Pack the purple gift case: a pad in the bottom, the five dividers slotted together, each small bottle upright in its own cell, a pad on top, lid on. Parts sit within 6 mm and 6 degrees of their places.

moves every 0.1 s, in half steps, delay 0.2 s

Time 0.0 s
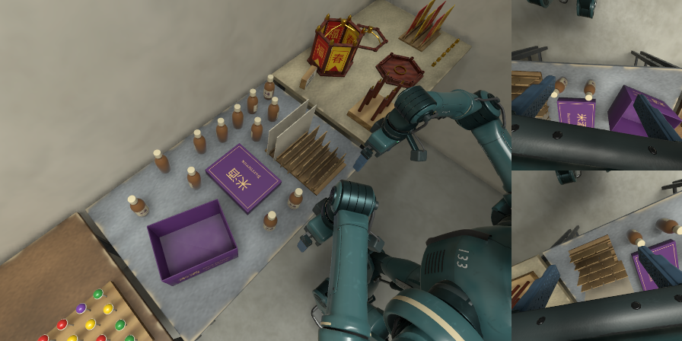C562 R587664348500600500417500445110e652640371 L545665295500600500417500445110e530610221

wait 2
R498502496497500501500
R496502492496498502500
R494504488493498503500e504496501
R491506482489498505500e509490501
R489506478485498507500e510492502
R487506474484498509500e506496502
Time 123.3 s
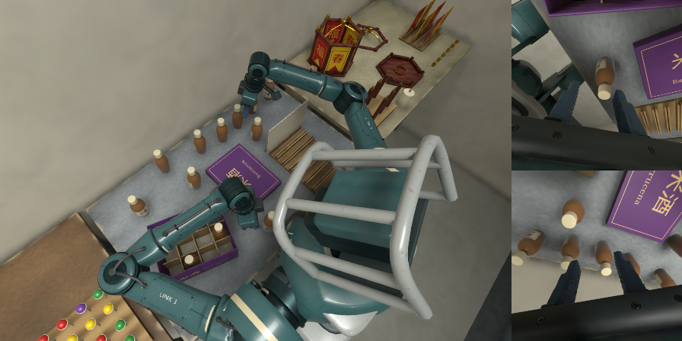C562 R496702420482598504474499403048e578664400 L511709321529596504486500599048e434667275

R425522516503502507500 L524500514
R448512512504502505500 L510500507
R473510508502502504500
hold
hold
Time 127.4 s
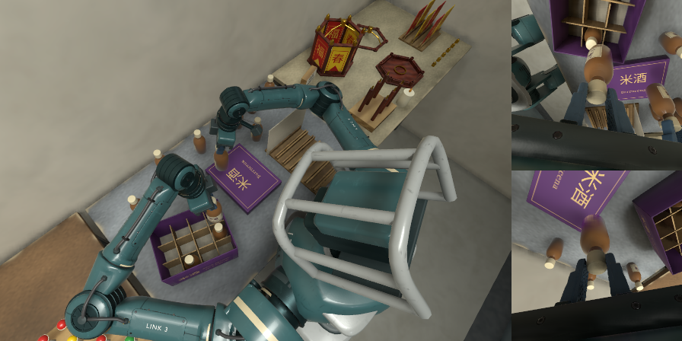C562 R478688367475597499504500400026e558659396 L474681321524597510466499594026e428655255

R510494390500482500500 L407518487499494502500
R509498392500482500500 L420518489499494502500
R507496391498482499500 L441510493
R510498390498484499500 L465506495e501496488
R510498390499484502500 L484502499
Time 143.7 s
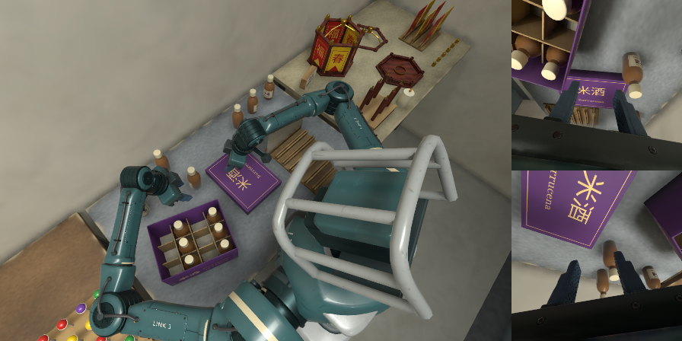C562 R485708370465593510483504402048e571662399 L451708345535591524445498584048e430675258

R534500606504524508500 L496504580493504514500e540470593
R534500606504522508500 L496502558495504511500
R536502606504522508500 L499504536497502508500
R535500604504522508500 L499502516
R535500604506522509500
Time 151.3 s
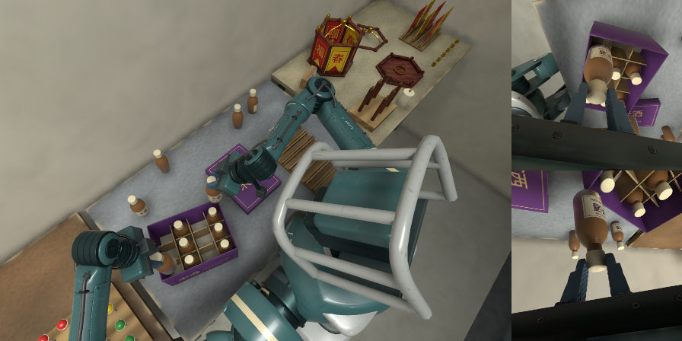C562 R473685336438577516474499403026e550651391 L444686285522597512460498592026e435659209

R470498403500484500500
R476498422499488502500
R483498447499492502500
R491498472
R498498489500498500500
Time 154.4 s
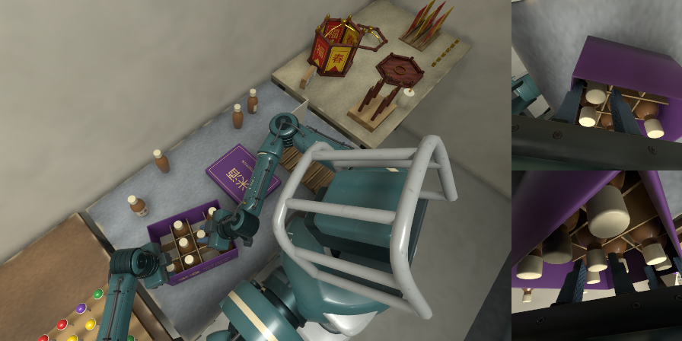C562 R464723310436576507488499401033e528670374 L443723286521597511460498592034e438666205

hold
R500494500 L500494500
R500480500 L500482500
R500456500 L500460500
R501428503 L500436500
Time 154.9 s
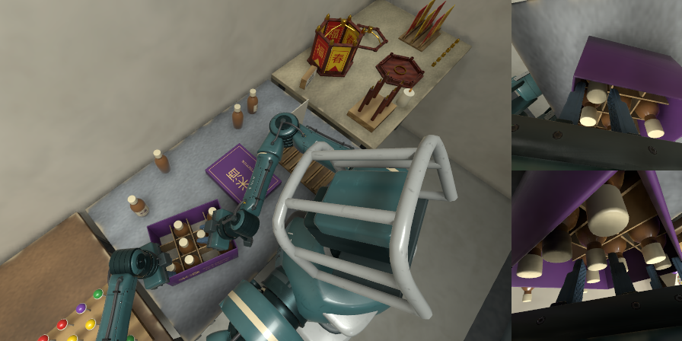C562 R464721309436576507488499401033e528669374 L443721286521597511460498591033e438665204

R505428528500500500515e517452524 L489434516500496500515
R512456567499498497500 L468452546500486500500
R517482599499498494500 L450474572500478500500e468506563
R520496611499498494500 L441490585500474500500e468506575
R520500611501498496500 L438500586500472500500
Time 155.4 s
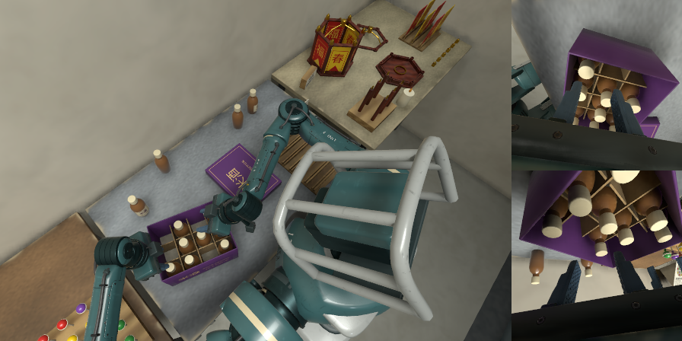C562 R466708319437577506489499401048e533661380 L439708292521597513454498589046e435664208

R521504610501498496500 L435504587500472500500
R521502610499498494500 L435504587502472501500
R520502611499498494500 L437504588502470501500
R520502611501498496500 L437504588502470501500
R520502611501498496500e576488521 L435504587499472502500e496496590
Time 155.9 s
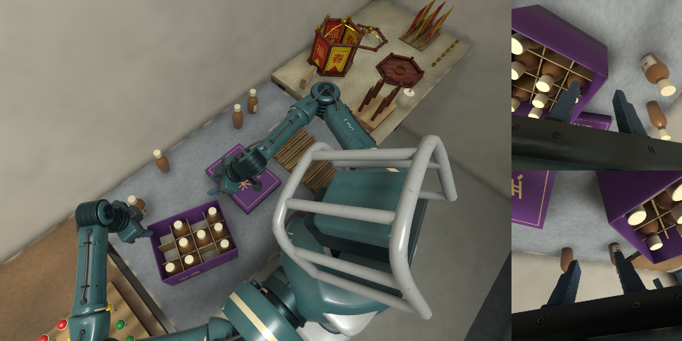C562 R472708349440580505491499400048e558659395 L422708315518597518432499574048e428667230

R520502611499498494500 L437502583499472502500e502492589
R520500611499496494500 L443502575501474503500e505488584
R522502612502496494500 L453504560502480501500
R520502611502498494500 L469504542502486501500
R520502609499498494500 L482502522
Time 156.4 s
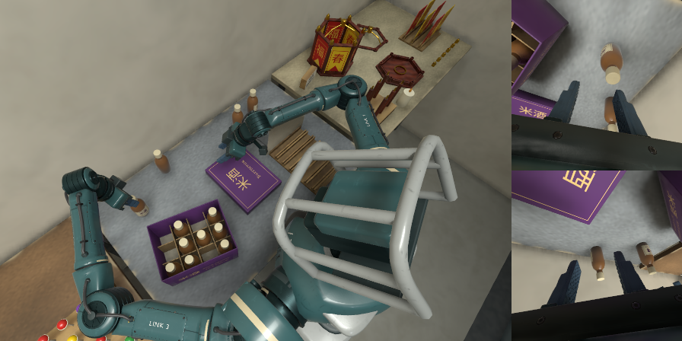C562 R478708382444583503494499400048e581657401 L406709338514596522416500554048e429665258

R521502610499498494500
R522502612501498496500
R521502610501498496500
R521502610502498494500e497500501
R521502610502498494500e484498501
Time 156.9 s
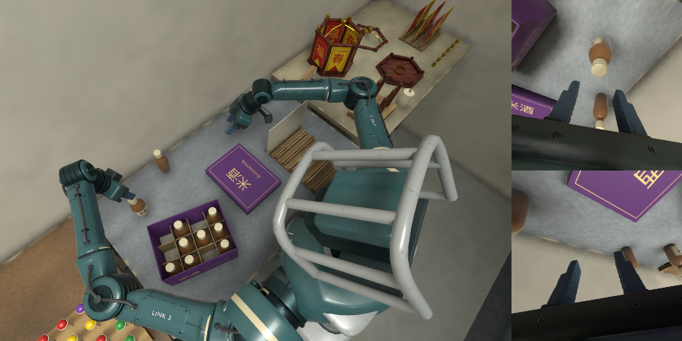C562 R483708409447585501495499400048e586659401 L404709341513596523414499551048e429665261

R519500606501498496500
R518502600501498496500
R515502581501498496500
R510500553
R505500528
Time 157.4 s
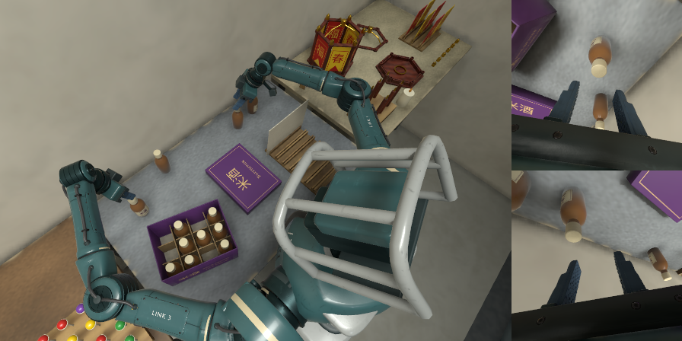C562 R489709438451587500497499400048e582660401 L403709341513596523414499551048e429665261

R502500511
hold
hold
R501514503501500498496 L499514502500498500496
R502532501 L499532502
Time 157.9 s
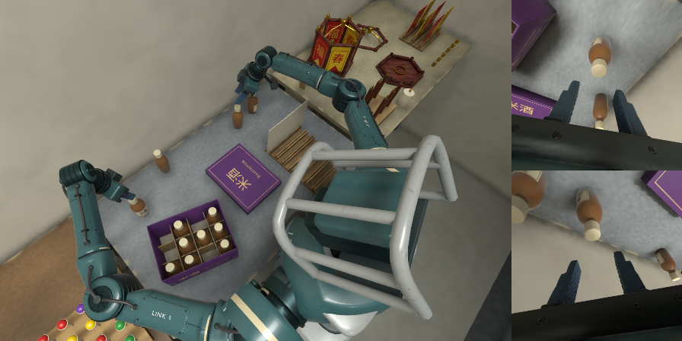C562 R490709443452588500498499400048e578661401 L403709341513596523414499551048e429665261

R500554500 L499554502
R500564500502500501500 L500564500
R500556500e498520499 L500556500
R500538500e496510499 L500538500
R500518500 L500520500
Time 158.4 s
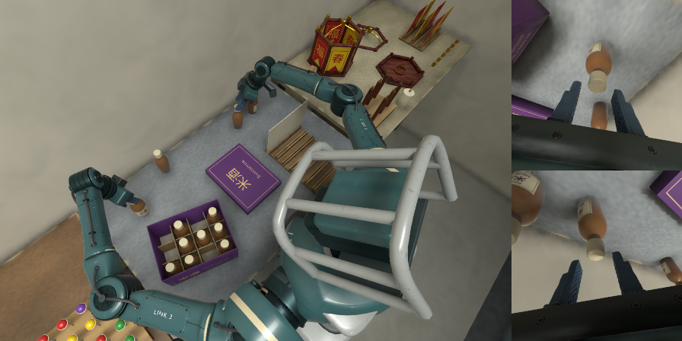C562 R490722443452588501498500400044e578666400 L403722341513596523414499550044e430671261

R501508498
hold
hold
hold
hold
R500500500500500500460 L500498500499500502460
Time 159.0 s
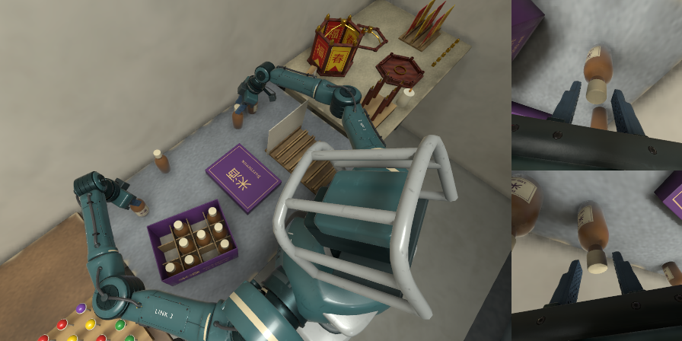C562 R490724443452588501498500400044e578667400 L403724341513596523414499550044e430672262

R500500500500500500460 L500500500499500502460
R500500500500500500463 L500500500500500500460
hold
hold
hold
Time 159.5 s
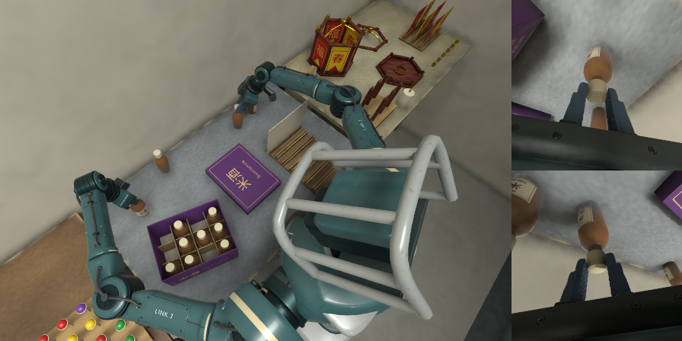C562 R490724443452588501498500400026e578667400 L403724341512597523414499550026e430672262

R500492500 L500494500
R500480500 L500484500
R498456499 L500460500
R500430500 L500434500
R496412488 L502414497
R491412464 L508402491
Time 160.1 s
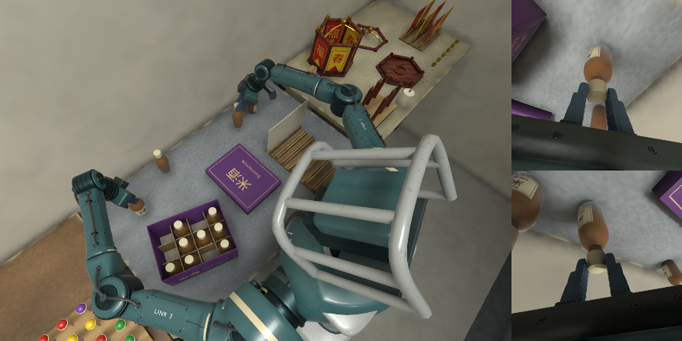C562 R490720443452588501498500400026e578665400 L403721341512597523414499550026e430671261

R484430435e520462502 L518402481500502500500e493454475
R478454412500502500500e522470500 L529406472500504500500
R475472400e513476499 L541416458500506500500
R474476397499502502500 L554432447501506498500
R474474397 L562452438501508498500
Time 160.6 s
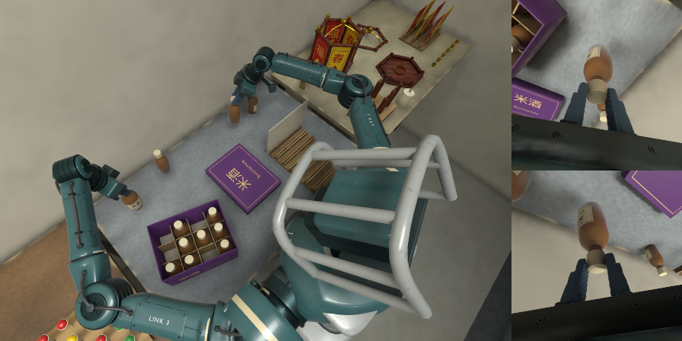C562 R486701427452588502497500400026e583655401 L408694336512597522415499552026e428659255

R472472396500502500500 L569472431500508500500
R472476396 L569490431500506500500e500502422
R474476397498502499500 L563498437499506497500e505500430
R474476397499504502500 L551498448499506497500
R474478397 L537502465
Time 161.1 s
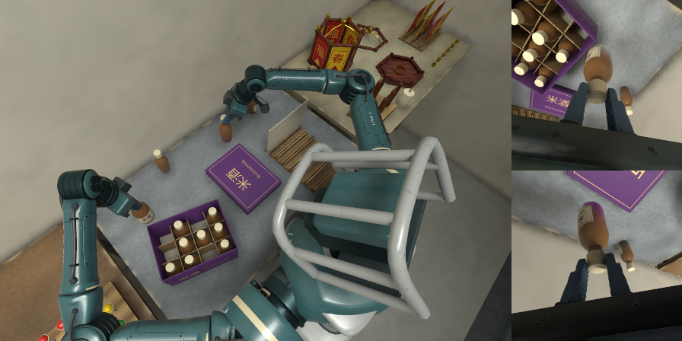C562 R479695402452588503495500400026e580650400 L424685321513597522418498557026e427659239

R473474399499502502500 L520500482500502500500
R473474399498502499500
R474476397e442470479
R472480396500502500500e438468474 L500500500
R472486396e436474470
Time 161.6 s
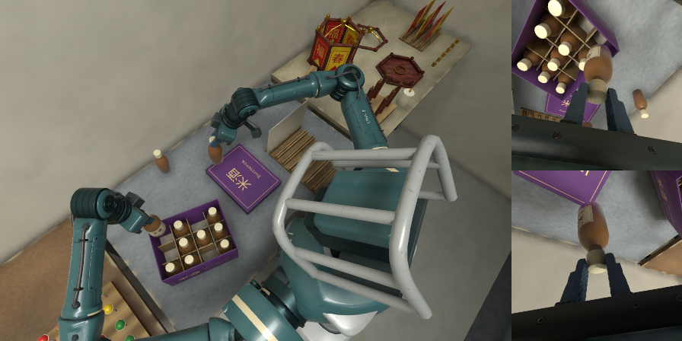C562 R472689374453588503492500400026e569644397 L432685312514597522419498559026e428659230

R474488394499502502500e433474463
R474492394499502502500
R474494394500502500500
R475496400500502500500
R476498408
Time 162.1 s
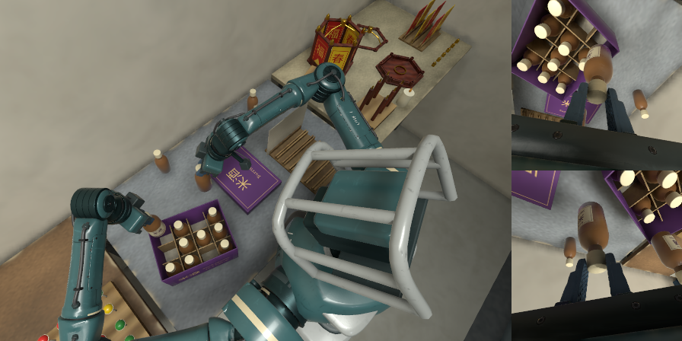C562 R464685346453588504490499400026e550637388 L432685312514597522419498559026e428659230

R481500426499502502500
R488498450
R494498474
R498498489
hold
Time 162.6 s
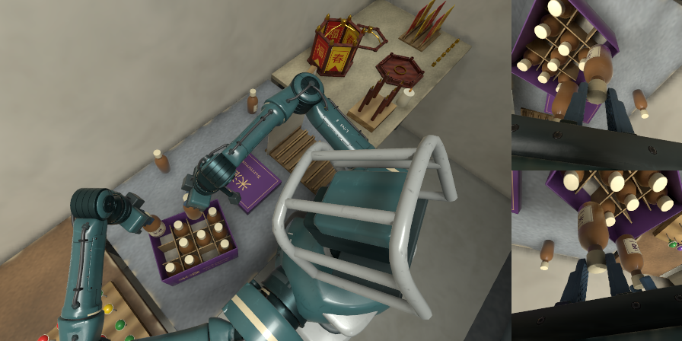C562 R458685324453588505488499401026e535635376 L432685312514597522419498559026e428659230

hold
hold
R502512501 L500510500
R503526499e497504498 L501526498
R503550499500502500500 L501550498
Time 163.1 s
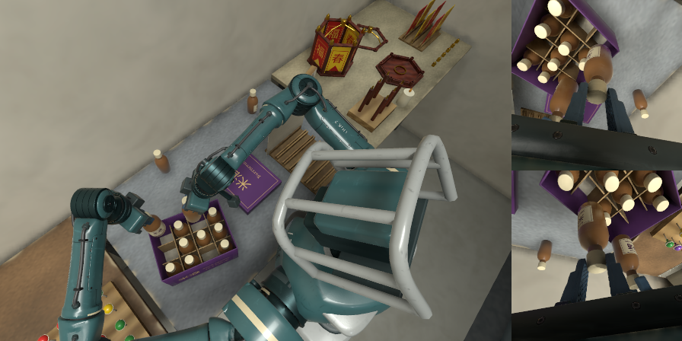C562 R458686323453588504489499401026e534635376 L432685312514597522419498559026e428659230

R500568500 L500568500
R500574500 L500572500
R502566501 L500566500
R503568499 L501568498
R501576498e488534496 L501576498
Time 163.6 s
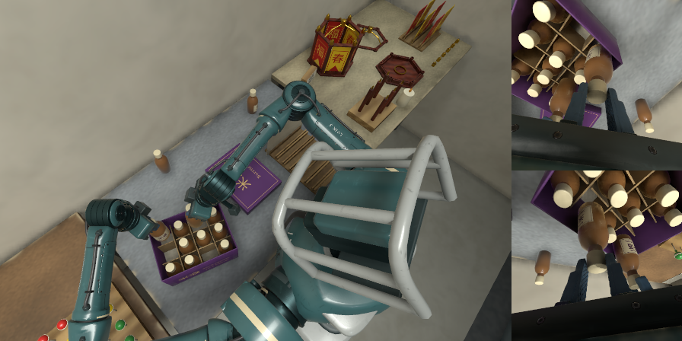C562 R458703323453588505488499401026e532643376 L431703313514597522419498559026e429665227

R500574500 L500574500
R502564501 L500564500
R503546499 L501546498
R503528499 L501528498
R500512500 L500510500
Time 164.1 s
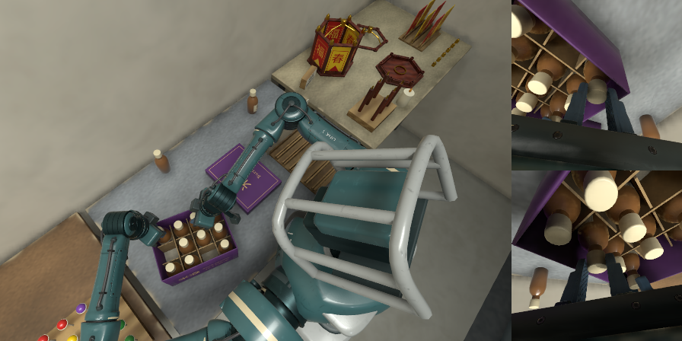C562 R458720323453588505488499401026e530651376 L431720313514597522419498559026e430670226

L500502500
R500498500
hold
R500500500502500501514 L500500500500500500514
R500500500502500501507 L500500500500500500507
hold
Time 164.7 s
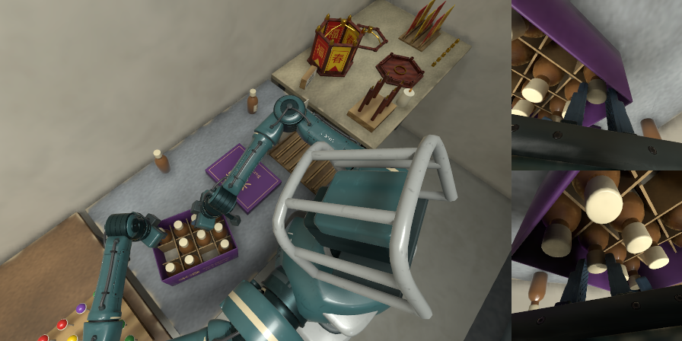C562 R458723323453588505488499401026e529653376 L431723313514597522419498559026e430672226

hold
R500498500 L500498500e499494502
R500486500 L500488500e498490499
R500468500 L500470500e498488499
R501442503 L502444501e497482505
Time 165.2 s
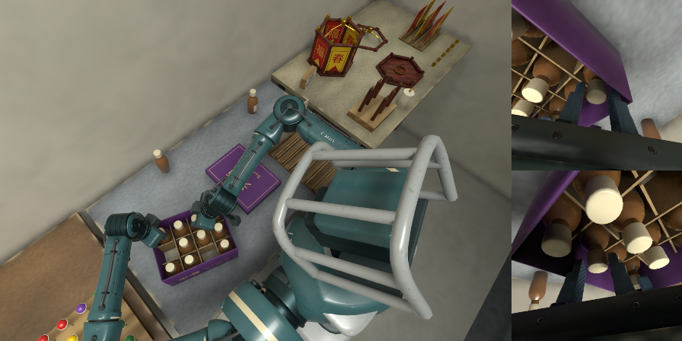C562 R458723323453588505488499401033e529653375 L431723313514597522419498559033e430671226

R503424509500500500515 L499426509501498498515e495478511
R515440545 L493440546507490497500e491486535
R528470583501502503500 L484468586513480495500
R534492606499504504500e579492562 L480490610517476493500
R534500609502504504500 L478498616519474494500
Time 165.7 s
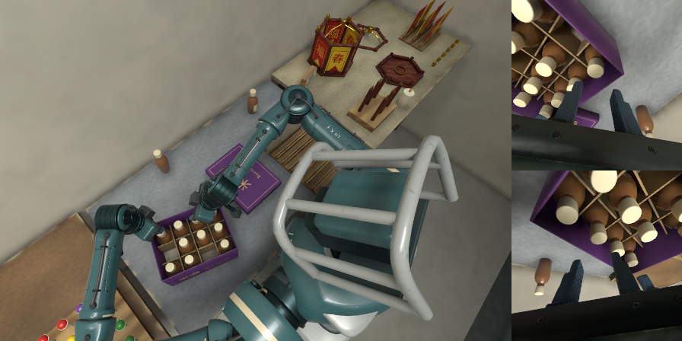C562 R459709326452588506488500401044e534645379 L431709316514596524417498556044e429667229

R535500607502504504500 L477502613521472495500
R537502608499504504500 L476504615521472495500
R536502610499504504500e588508539 L478504616521472495500
R534502609502502504500e586504530 L478502616521472495500
R534502609502502504500e583506524 L475502614521472495500
